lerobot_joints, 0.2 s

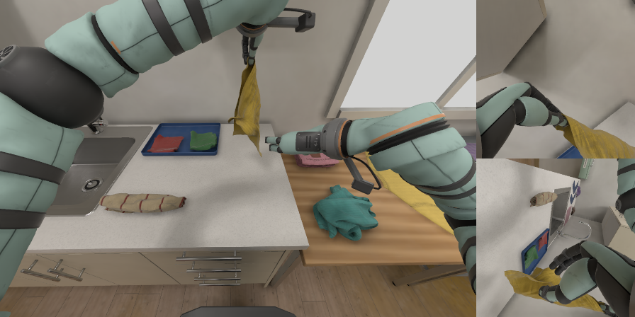R joints 61 58 -20 139 87 -89 0, 450 -109 1135, 82 0 -58, 1 100 0, 30, tips 12 18 105, 18 61 105, 3 61 105. L joints 118 30 -61 75 84 -112 106, 603 -31 1278, 42 1 -91, -90 -8 -42, 0, tips 14 -35 106, 14 -45 106, 3 -37 104. Torso joints 234. Base. Head 0 35. Camera 153 -1 1364, 73 0 -68, 0 -100 0
{"right_j1.pos": 60.7, "right_j2.pos": 57.6, "right_j3.pos": -20.2, "right_j4.pos": 139.1, "right_j5.pos": 87.5, "right_j6.pos": -88.6, "right_j7.pos": -0.1, "right_grip.pos": 37, "right_thumb_x.pos": 12.2, "right_thumb_y.pos": 18.2, "right_thumb_z.pos": 104.5, "right_index_x.pos": 17.7, "right_index_y.pos": 60.8, "right_index_z.pos": 105.4, "right_middle_x.pos": 3.4, "right_middle_y.pos": 60.7, "right_middle_z.pos": 105.4, "left_j1.pos": 117.6, "left_j2.pos": 29.7, "left_j3.pos": -60.7, "left_j4.pos": 75.3, "left_j5.pos": 84.1, "left_j6.pos": -111.7, "left_j7.pos": 106.2, "left_grip.pos": 0, "left_thumb_x.pos": 14.0, "left_thumb_y.pos": -35.1, "left_thumb_z.pos": 105.8, "left_index_x.pos": 13.9, "left_index_y.pos": -44.5, "left_index_z.pos": 105.8, "left_middle_x.pos": 3.1, "left_middle_y.pos": -36.8, "left_middle_z.pos": 104.2, "t1.pos": 234.0, "forward.pos": 0.0, "left.pos": 0.0, "turn_left.pos": 0.0, "pan.pos": 0.0, "tilt.pos": 35.0}

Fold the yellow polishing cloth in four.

{"right_j1.pos": 60.7, "right_j2.pos": 57.6, "right_j3.pos": -20.2, "right_j4.pos": 139.1, "right_j5.pos": 87.5, "right_j6.pos": -88.5, "right_j7.pos": -0.1, "right_grip.pos": 38, "right_thumb_x.pos": 12.4, "right_thumb_y.pos": 18.0, "right_thumb_z.pos": 104.6, "right_index_x.pos": 17.9, "right_index_y.pos": 61.1, "right_index_z.pos": 105.4, "right_middle_x.pos": 3.6, "right_middle_y.pos": 61.0, "right_middle_z.pos": 105.4, "left_j1.pos": 119.6, "left_j2.pos": 27.0, "left_j3.pos": -62.2, "left_j4.pos": 70.8, "left_j5.pos": 88.5, "left_j6.pos": -117.9, "left_j7.pos": 114.5, "left_grip.pos": 0, "left_thumb_x.pos": 14.1, "left_thumb_y.pos": -55.2, "left_thumb_z.pos": 98.7, "left_index_x.pos": 17.0, "left_index_y.pos": -31.3, "left_index_z.pos": 101.1, "left_middle_x.pos": 3.7, "left_middle_y.pos": -34.2, "left_middle_z.pos": 102.6, "t1.pos": 234.0, "forward.pos": 0.0, "left.pos": -0.2, "turn_left.pos": 0.0, "pan.pos": 0.0, "tilt.pos": 35.0}
